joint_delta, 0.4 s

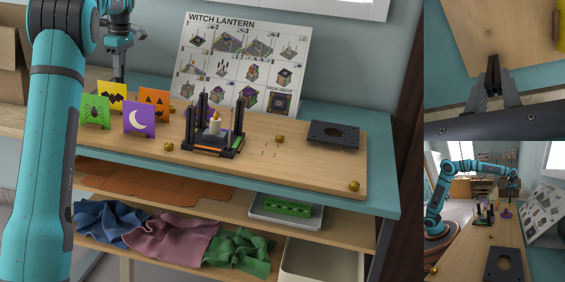R joints -19 28 72 0 80 -75, 886 277 104, 0 0 -100, -100 -7 0, 19. Camera -422 -457 607, 86 27 -44, 33 -94 7

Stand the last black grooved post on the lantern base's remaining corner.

R501497481500522499481
